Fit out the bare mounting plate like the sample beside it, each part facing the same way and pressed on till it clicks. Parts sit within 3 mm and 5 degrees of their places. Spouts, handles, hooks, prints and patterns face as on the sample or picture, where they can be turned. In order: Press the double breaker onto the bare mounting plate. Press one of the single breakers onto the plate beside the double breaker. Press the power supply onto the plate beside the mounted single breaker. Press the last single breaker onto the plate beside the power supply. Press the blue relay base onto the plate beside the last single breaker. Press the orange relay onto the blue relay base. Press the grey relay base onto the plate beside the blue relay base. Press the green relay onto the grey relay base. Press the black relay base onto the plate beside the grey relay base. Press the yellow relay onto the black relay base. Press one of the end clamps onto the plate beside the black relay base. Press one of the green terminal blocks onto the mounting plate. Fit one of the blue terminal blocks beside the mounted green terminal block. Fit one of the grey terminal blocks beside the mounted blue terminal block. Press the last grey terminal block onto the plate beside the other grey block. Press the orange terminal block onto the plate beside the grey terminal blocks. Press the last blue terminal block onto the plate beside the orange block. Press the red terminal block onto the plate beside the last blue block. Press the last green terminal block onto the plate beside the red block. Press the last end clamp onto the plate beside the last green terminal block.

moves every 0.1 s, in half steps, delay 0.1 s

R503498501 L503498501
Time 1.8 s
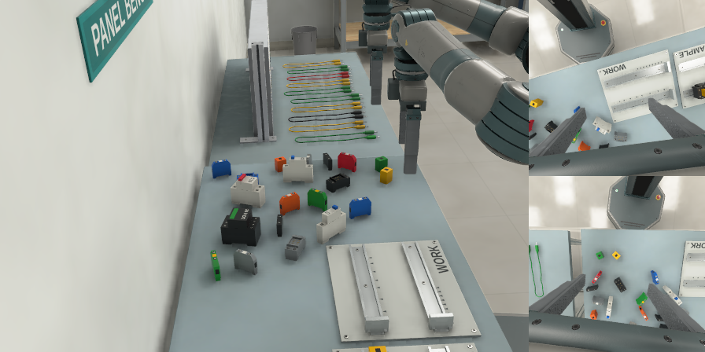C528 R566640621500600500487500401128e597586700 L567641529500600500487500401128e590588449

B502503502
B506510507
B513520514
B520531521
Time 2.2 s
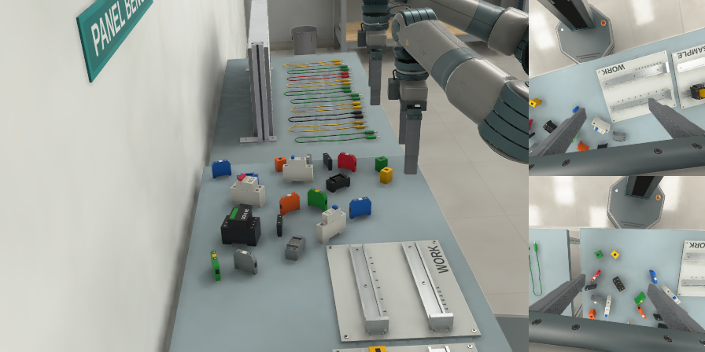C528 R563640617500600499489499401128e592586695 L566641525500600500489500401128e589588444

B525541527
B529548532
B533554536
B535558539
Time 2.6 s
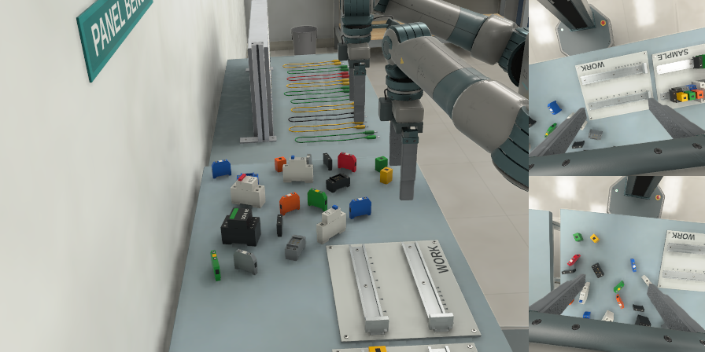C528 R546641588500600500497500400128e569586668 L557641496501600500498500400128e588588418

B536560540
B535559540
B534557539
B532553536
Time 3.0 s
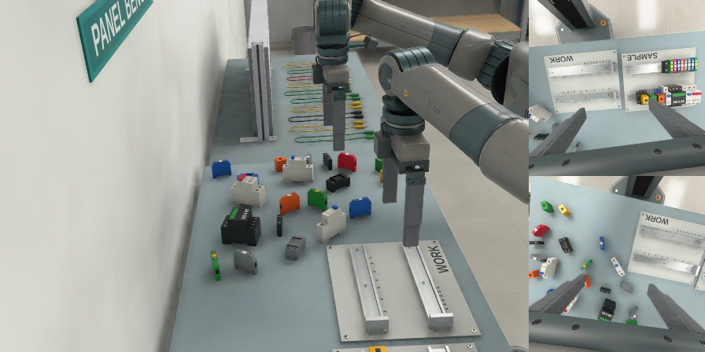C528 R528641549500600500509500400128e542586632 L550641459501600500509500400128e589588385

B529546532
B524538527
B518529520
B512520513
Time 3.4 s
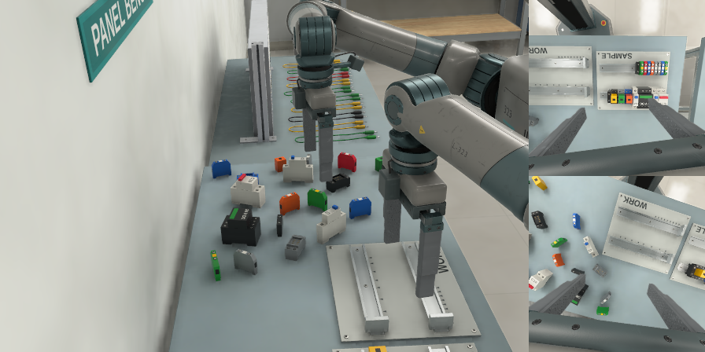C528 R519641521500600501517501401128e526585605 L548641433500600501517501401128e593588363

R504498507
hold
hold
hold
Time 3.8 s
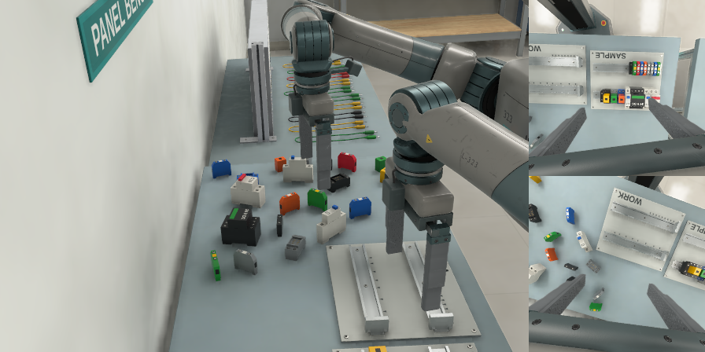C528 R519640518500600500517500402128e525586602 L548641431500600500518500402128e593588360

hold
hold
hold
hold
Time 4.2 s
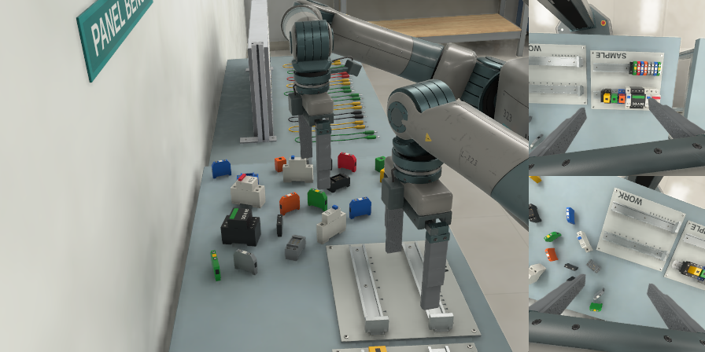C528 R518641517500600500518500402128e524586601 L548641430500600500518500402128e593588360

hold
hold
hold
hold
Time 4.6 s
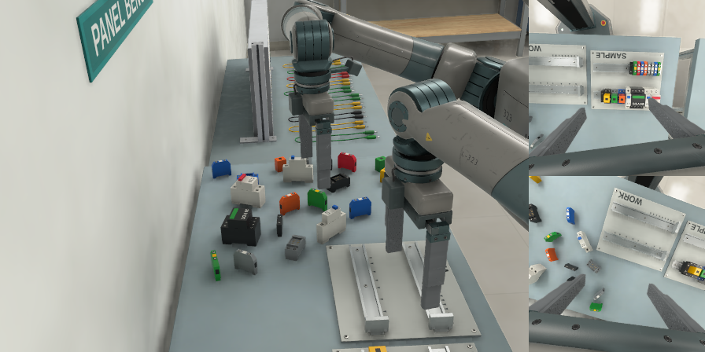C528 R518640518500600500517500402128e524586601 L548641430500600500518500402128e593588360

hold
R503492501 L503492501
R503482501e499486498 L503482501e496486501
R503466501e499470498 L503466501e496470501
R503452501e497456499 L503450501e496454501
R503438503e499446498 L503438503e496444501
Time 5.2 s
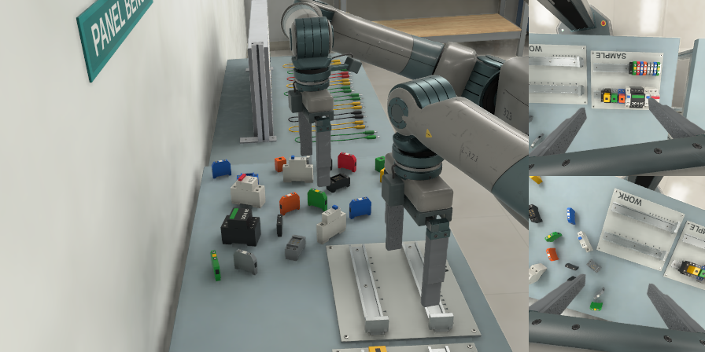C528 R518637518500600500517500402128e524581601 L548638430500600500518500402128e593584360

R503430503e499442498 L503430503e497440503
R503432503e499442498 L501432502e497440503
R503438501e499444498 L501436502e497442503
R503444501e499448498 L503444501e496446501
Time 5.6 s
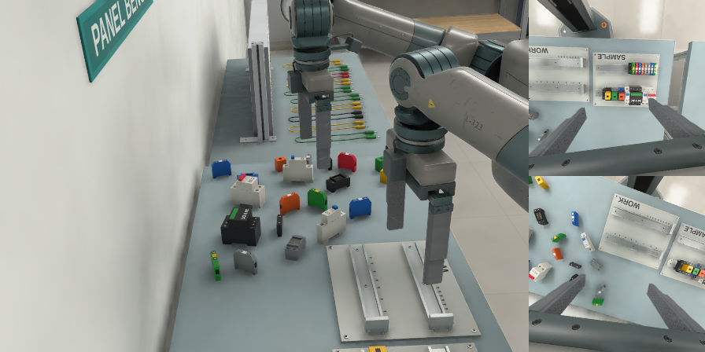C528 R519627518500600500517500402128e525572601 L548628430500600500518500402128e593574360

R501446502e499448498 L503444501e496448501
R501448502e497450499 L503448501e496450501
R503442501e497448499 L503442501e496446501
R503442501e497446499 L503442503e496444501
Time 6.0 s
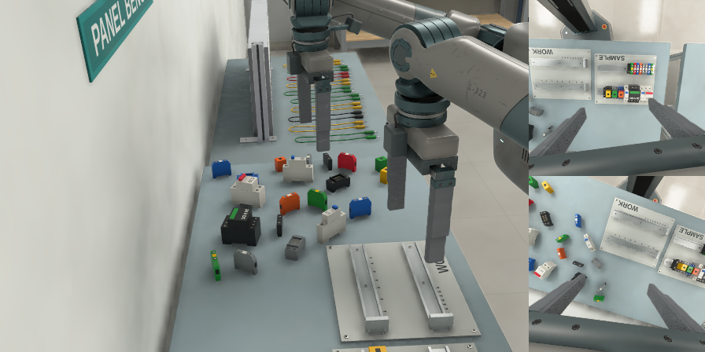C528 R518618518500600500517500402128e525563601 L548619430500600500518500402128e593566360

R503440501e497444499 L503440503e496442501
R503440501e499442498 L503438503e496442501
R503442501e499446498 L503440501e496444501
R503444501e499448498 L501444502e496446501
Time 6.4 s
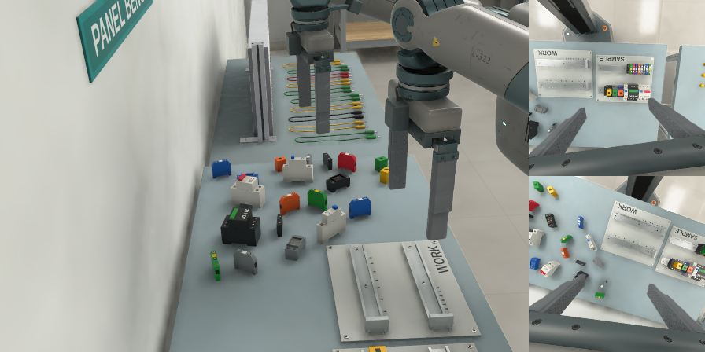C528 R518609518500600500517500402128e525554601 L548610430500600500518500402128e593556360

R503446501e497452499 L501448502e496450501
R503454503e497454499 L501454502e496452499
R503464503e496464499 L503464501e496462499
Re497478499
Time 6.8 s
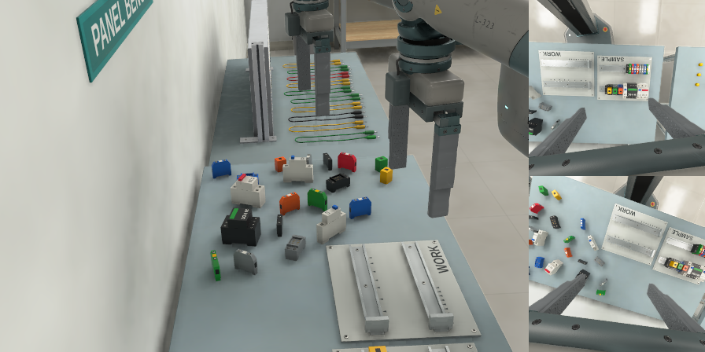C528 R518601518500600500517500402128e524546601 L548601430500600500518500402128e593548360

hold
hold
hold
hold
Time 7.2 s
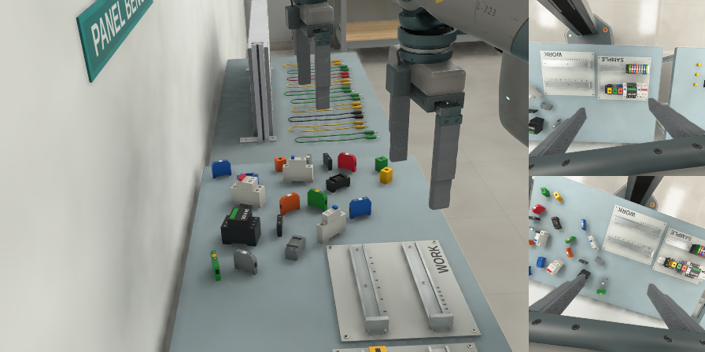C528 R518599518500600500517500402128e524544602 L548600430500600500518500402128e593547360

hold
R503498501 L503506501
L500520500500502500500
L496554495500506500500
L491586490500510500500
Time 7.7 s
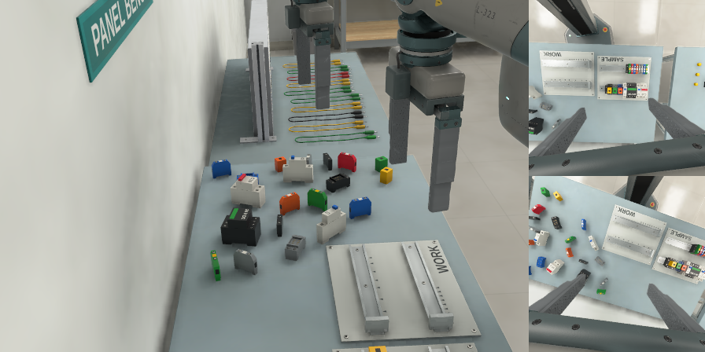C528 R518599518500600500517500402128e524544601 L547603430500600500517500401128e593549360

L488618487500512500500
L486636483500514500500e495572485
L484646482501516502500e498574486
L486648481499516503500e498570488
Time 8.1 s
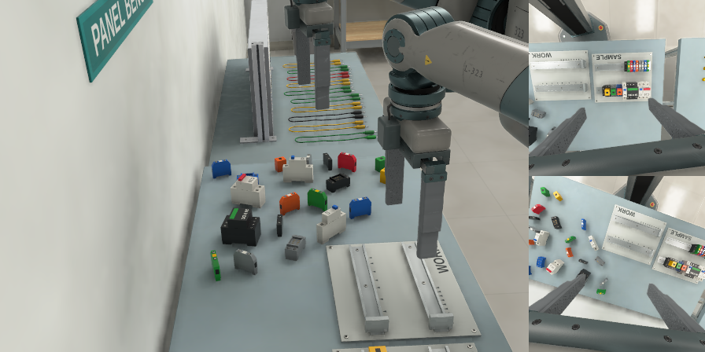C528 R518599518500600500517500402128e524544601 L545623427501600500509500400128e592559357

R503498503 L486640483499516503500
L487626485499514503500
L491594490501510502500
L494562494501506502500
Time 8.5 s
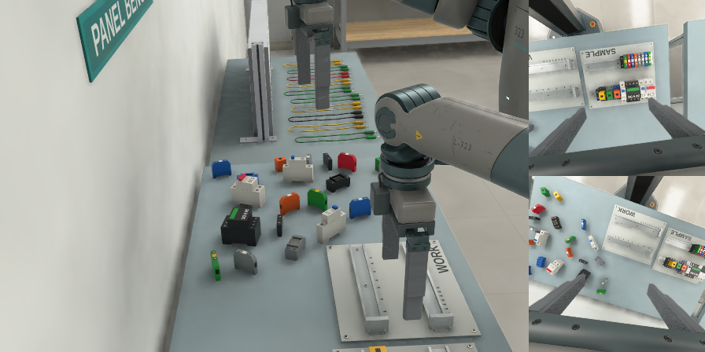C528 R518599518500600500517500402128e524544602 L542645424500600500501500400128e592570356

L499530498
hold
hold
hold
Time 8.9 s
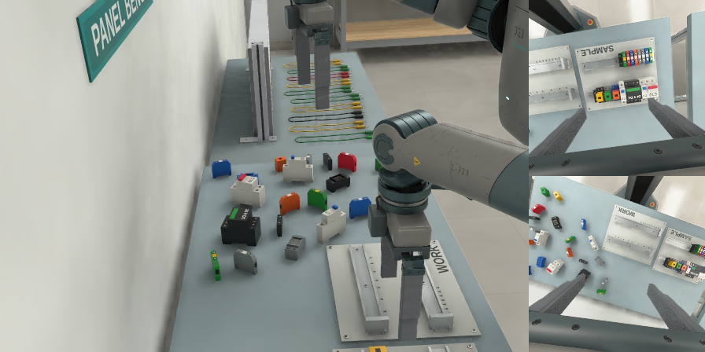C528 R518599518500600500517500402128e524544602 L542649424500600500500500400128e592572356

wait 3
L503496503
L503494503
hold
hold
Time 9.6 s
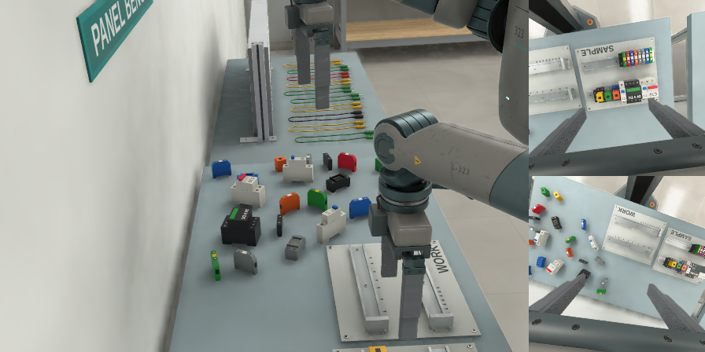C528 R518599518500600500517500402128e524544602 L542649424500600500500500400128e592572356

hold
hold
R503518501500500500460
R501540504500502500460
R495562516500510500466
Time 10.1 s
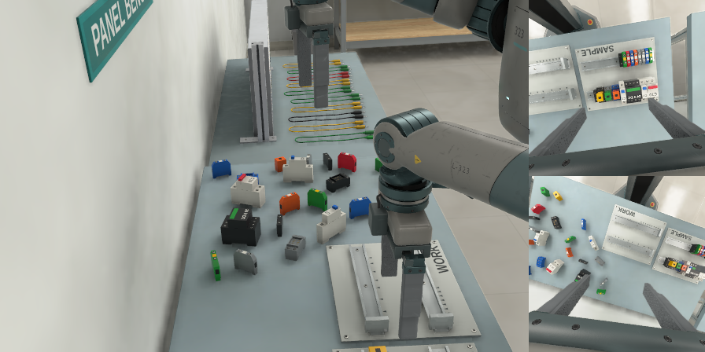C528 R518602518500600500517500402088e524546602 L542648424500600500500500400128e592572356

R484574536500524500500
R467582573500552500500
R451586610500578500500e528554600
R438590641498600501500e545554622
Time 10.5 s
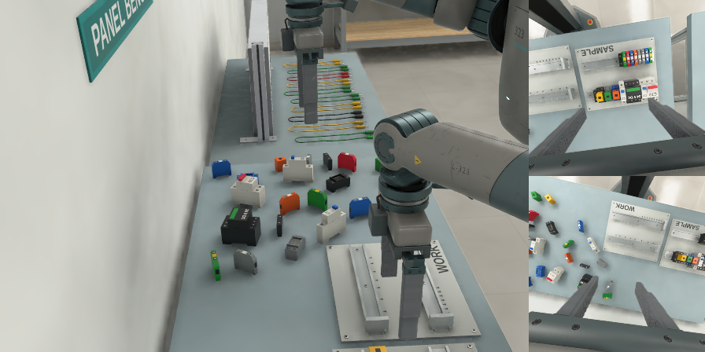C528 R514614526501600501495501400076e525553610 L542649424500600500500500400128e592572356

R430590656499610503500
R426592664501616502500
R424590665501616502500
R424592665500618500500e562554596
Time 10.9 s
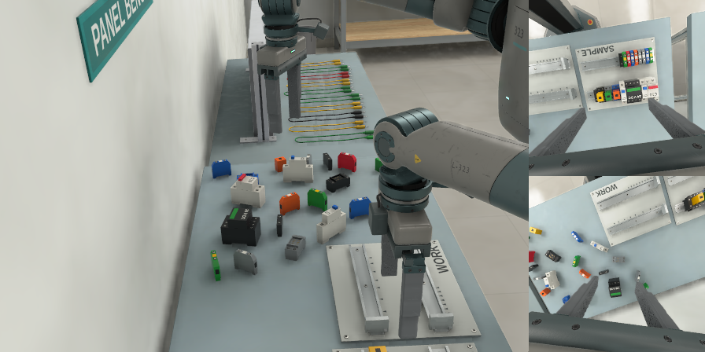C528 R502629552500600500437500422076e535563630 L542648424500600500500500400128e592572356

R424592665500618500500e560548584
R424592665502618499500
R424590665503618501500
R425592660503616501500
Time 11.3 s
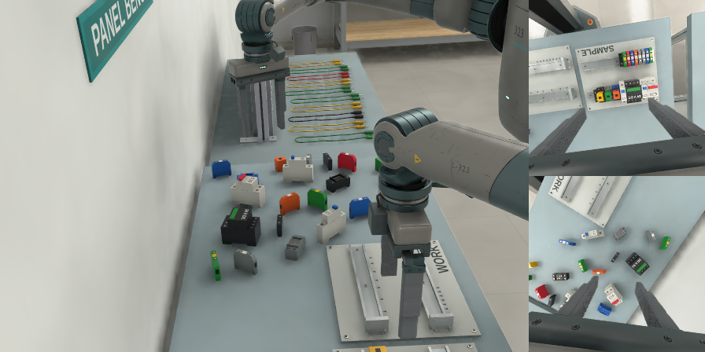C528 R491642574501600499405501469076e542568641 L542648424500600500500500400128e592572356

R429592653501610502500
R439590626501592504500
R457590595501568504500
R475588554503540503500e497530497
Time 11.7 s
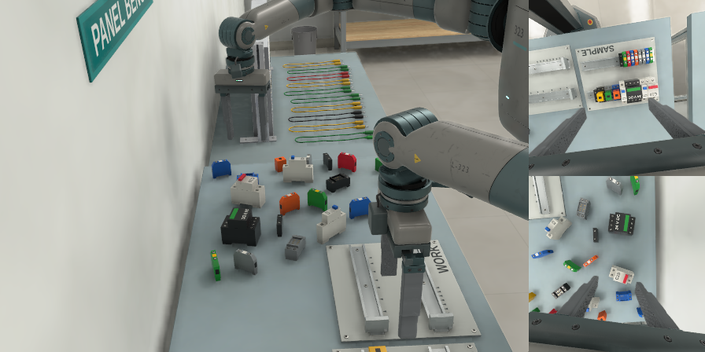C528 R480657598501600499404501527076e548576647 L542648424500600500500500400128e592572356

R489588524501520502500e491530490
R495586506
R500582500
R501576497
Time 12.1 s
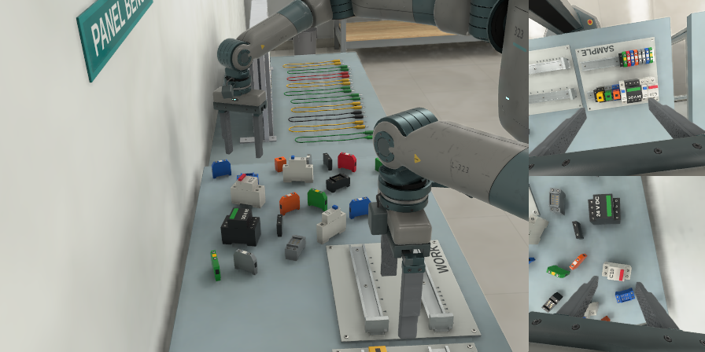C528 R478674603500600499408501540076e548582647 L542648424500600500500500400128e592572356

R501566497
R502544499
R502522499
hold
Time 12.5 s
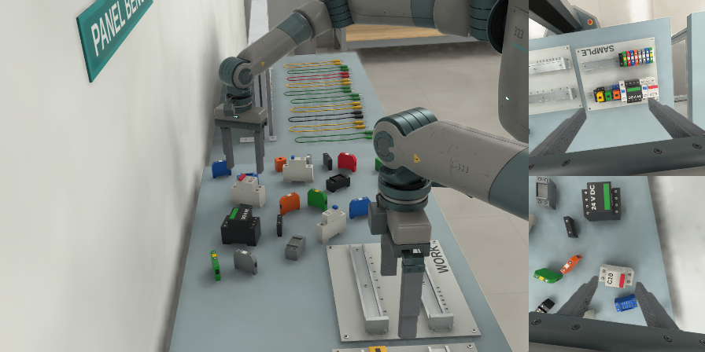C528 R478683603500600499408500540076e547586645 L542648424500600500500500400128e592572356

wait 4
R504496499
hold
hold
hold
R504512499
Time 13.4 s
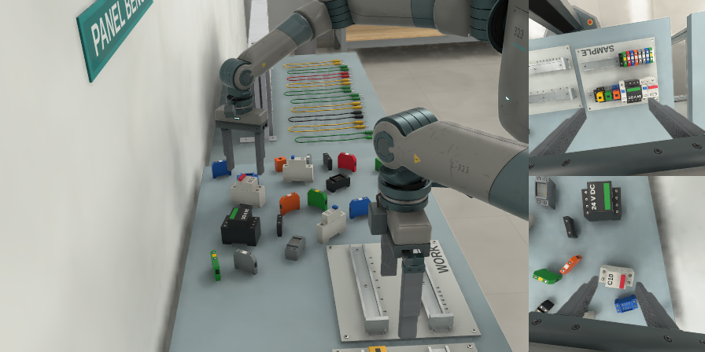C528 R478683603500600499408500540076e547586646 L542648424500600500500500400128e592572356

R504528499502498499500
R504544501
R504550499
R502546499
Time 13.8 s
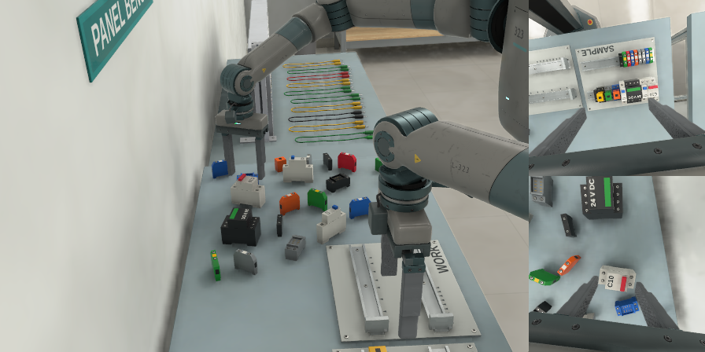C528 R478688603500600500408500539076e546589644 L542648424500600500500500400128e592572356

R502536499
R504522501
hold
hold
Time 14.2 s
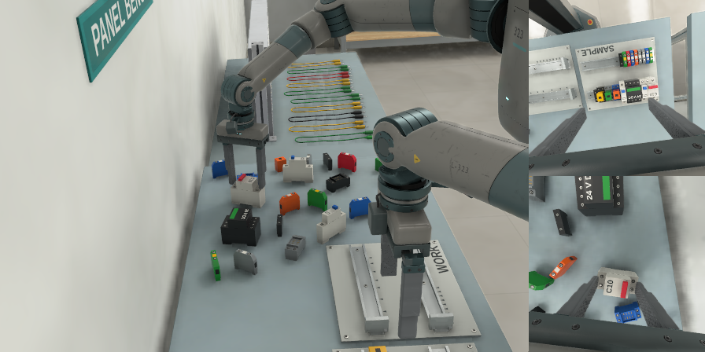C528 R478693603500600500408500539076e545591643 L542648424500600500500500400128e592572356

hold
R502498499
hold
R502498499500500500460
R502498499500500500460
R502498499500500500460
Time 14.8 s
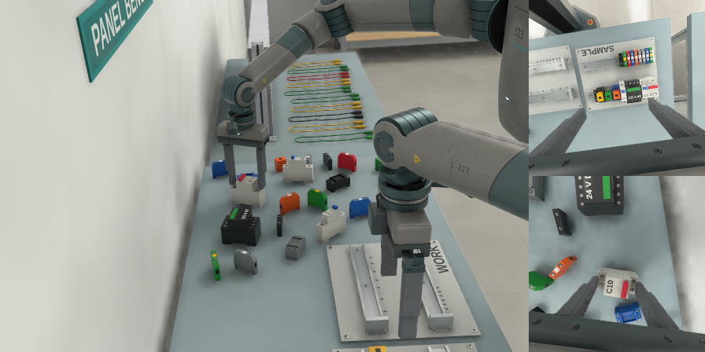C528 R478693603500600500408500539058e545591643 L542648424500600500500500400128e592572356

R502498499500500500460
R502498499500500500490
R502498499500500500490
R504480499500500500490
R505450496500498500500
R514416477501482502500e506460511
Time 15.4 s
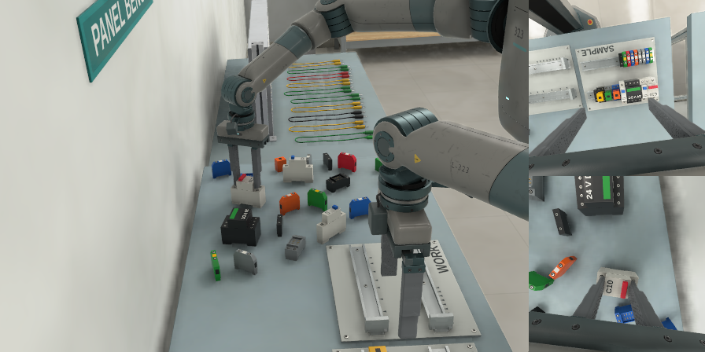C528 R478693603501600500408500539047e545590644 L542649424500600500500500400128e592572356

R527392447499458503500e503450510
R549384411498428501500
R568390378500402500500
R578406356500384500500
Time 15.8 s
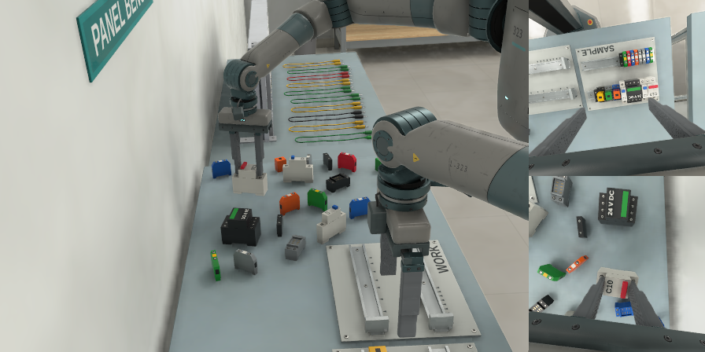C528 R483678595500600500401500515047e546583645 L542648424500600500500500400128e592572356

R584430341500372500500e456472455
R585452339499368498500e445480440
R589470338499368498500e437484426
R589480338499368498500
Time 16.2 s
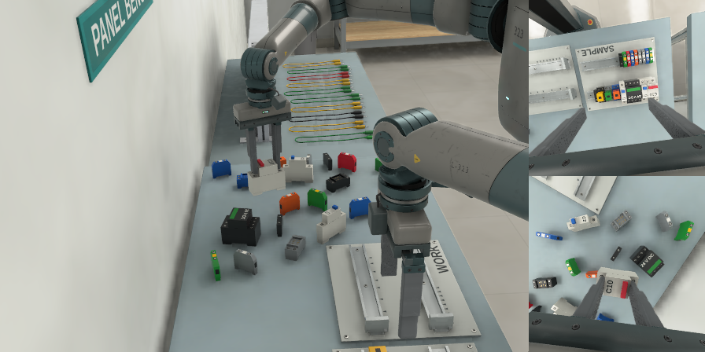C528 R495667570500600500414500449047e539579638 L542648424500600500500500400128e592572356

R591488337500368500500
R590492339500368500500
R590498339500368500500e426502372
R588506340499368498500e429504361
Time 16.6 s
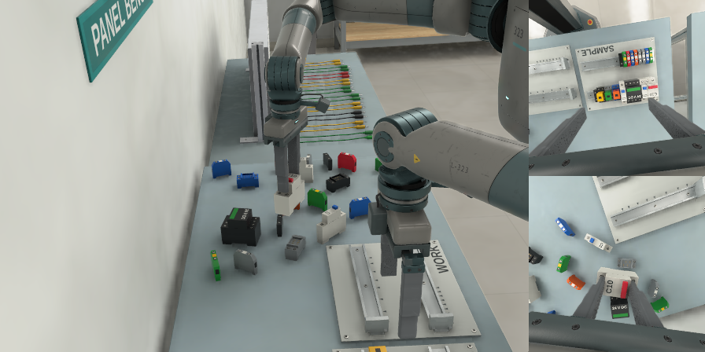C528 R509666544499600501471500404047e528579622 L542648424500600500500500400128e592572356

R590516339499368498500e433510349
R589528342499368498500e441518340
R590536341500370500500e450526329
R589544342498370501500e462530321
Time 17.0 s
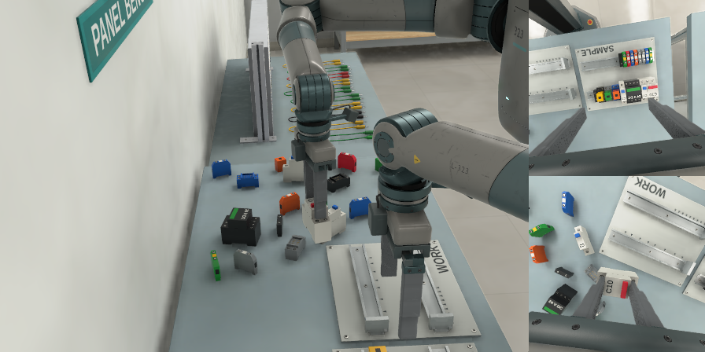C528 R522670519500600501543501410047e518581597 L542649424500600500500500400128e592572356

R589548342498370501500e475534315
R586550347498372501500e488534321
R581550357500380500500e500538328
R568546382500400500500e509532355
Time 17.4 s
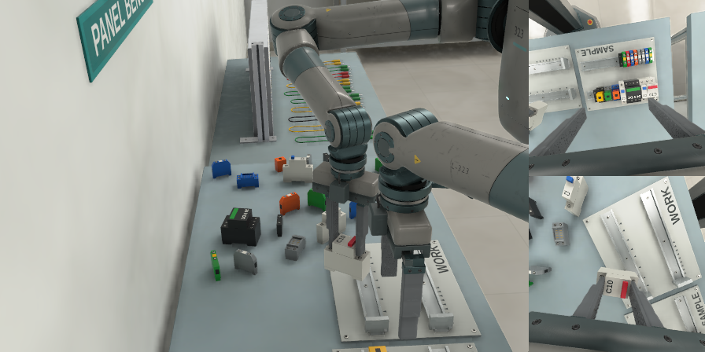C528 R536678493500600500592501460047e514586567 L542649424500600500500500400128e592572356

R549542417499430498500e510528400
R527530454497460499500
R512516484498482501500
hold
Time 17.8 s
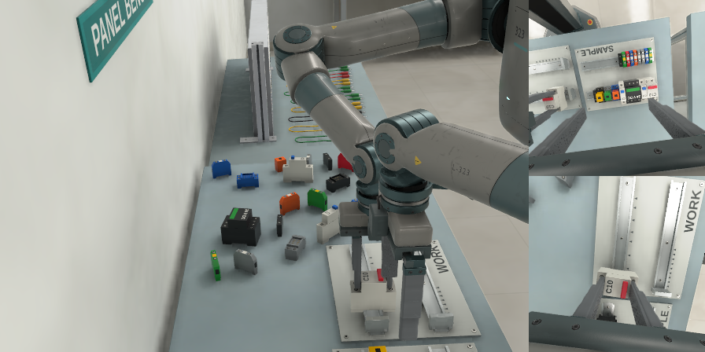C528 R543686479500600500600500498047e516590554 L542649423500600500500500400128e592572356

hold
R503496501500500500500
hold
R502496499
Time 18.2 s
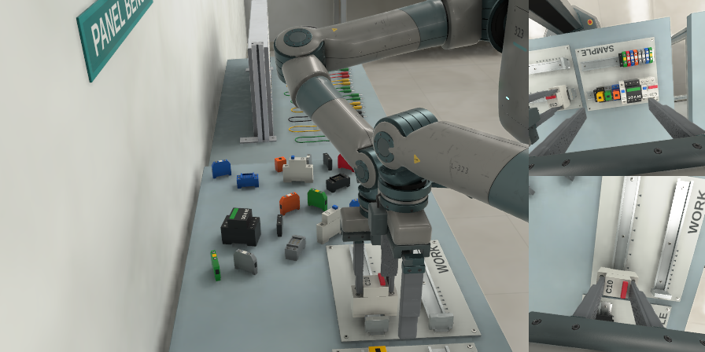C528 R543686479500600500600500500047e516591554 L542649424500600500500500400128e592572356

R501502496
R501510491
R501516491
R503518495
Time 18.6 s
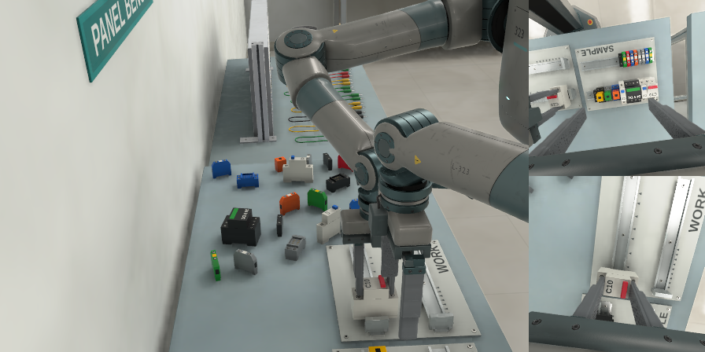C528 R543688478500600500600500500047e516592552 L542649424500600500500500400128e592572356

R502518499
R503522501
R503530503
R503540501
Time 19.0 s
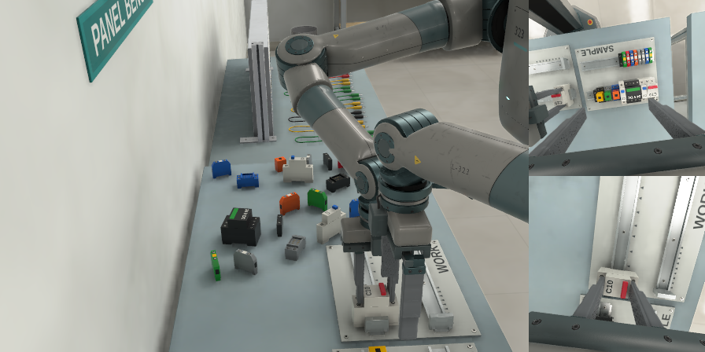C528 R543691477500600500600500500048e516594552 L542648424500600500500500400128e592572356

R501544504 L501500502
R501540504499500498500
R501522502
R501504502
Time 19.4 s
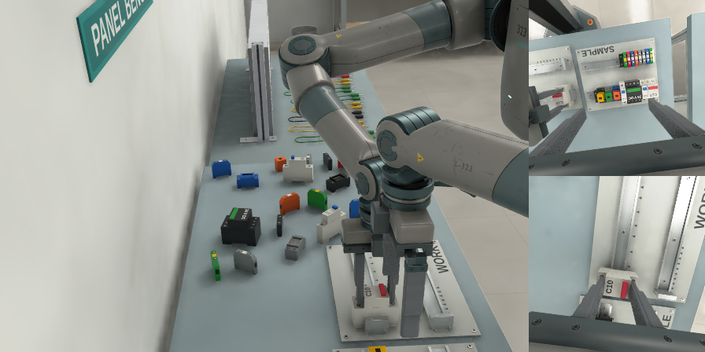C528 R544691477500600500600500500048e517595551 L543648424500600500500500400128e592572356

R501502502
R501500502
hold
hold
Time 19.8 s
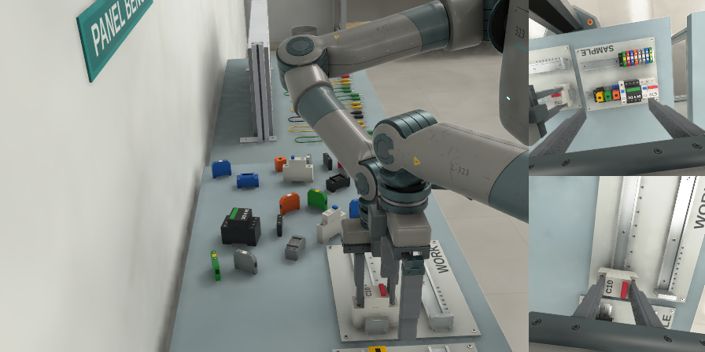C528 R544691477500600500600500500048e516594552 L542649424500600500500500400128e592572356

hold
hold
R500502500500500500528
R500500500
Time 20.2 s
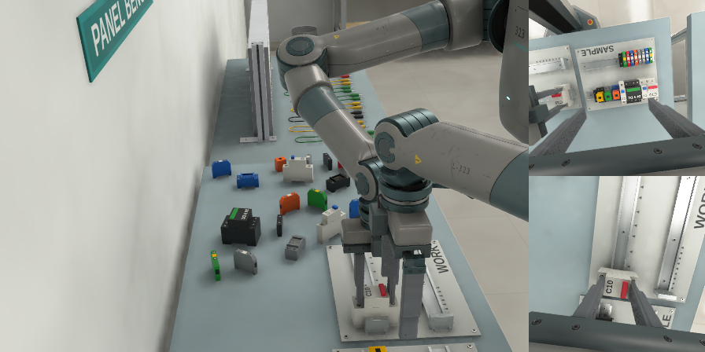C528 R544691477500600500600500500053e516594552 L542649424500600500500500400128e592572356

R503498501
R503488503
R503464503
R501440504
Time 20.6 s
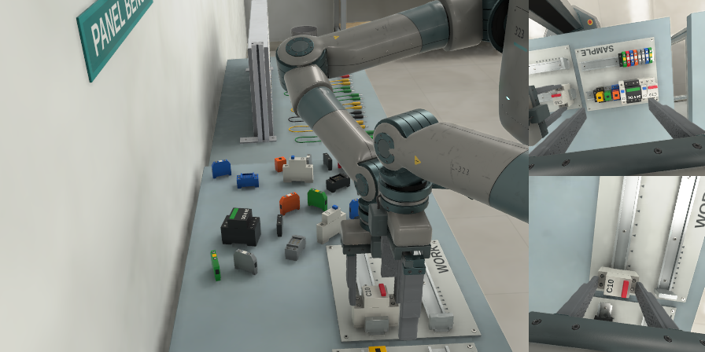C528 R543691477500600500600500500076e516593552 L542649424500600500500500400128e592572356

R502428506
R501434510500506500500
R498452532500524500500
R491470559500548500500
